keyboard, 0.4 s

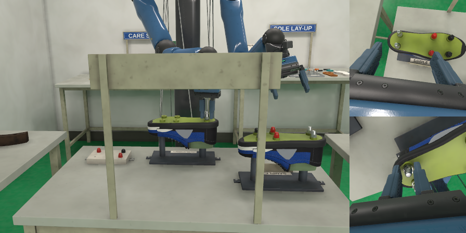R 120 333 1258, 0 100 0, -95 0 31, 25. L 391 219 1126, 14 77 -63, -98 21 5, 94. Base. Camera 1304, 0 26 97, 100 2 0

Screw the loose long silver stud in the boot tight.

R> w1 x16
